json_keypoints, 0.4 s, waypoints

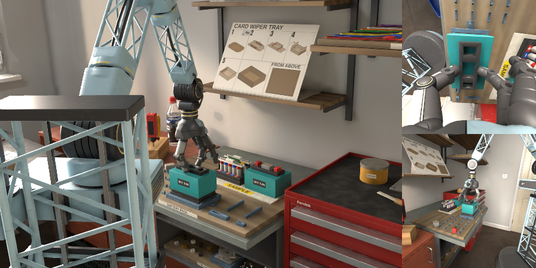R 617 -108 1012, -1 0 -100, 83 -56 0, 37, tips 0 -32 175, 30 95 176, 0 28 178, -30 95 177. Base. Camera -934 -416 1633, 94 16 -31, 16 -99 -4
{"arm": {"points": [617.7, -107.6, 1131.5, 593.2, -91.9, 1011.7, 640.5, -123.6, 1011.4], "thumb": [0.0, -31.9, 175.3], "index": [30.3, 95.2, 175.9], "middle": [0.0, 28.3, 177.7], "ring": [-30.3, 94.6, 176.5]}, "base": [0.0, 0.0, 0.000]}

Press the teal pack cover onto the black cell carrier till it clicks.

{"arm": {"points": [616.2, -106.4, 1129.5, 598.6, -95.2, 1009.4, 633.7, -119.0, 1009.6], "thumb": [0.0, -4.2, 164.6], "index": [30.3, 94.8, 176.1], "middle": [0.0, -12.9, 157.9], "ring": [-30.3, 95.3, 176.1]}}
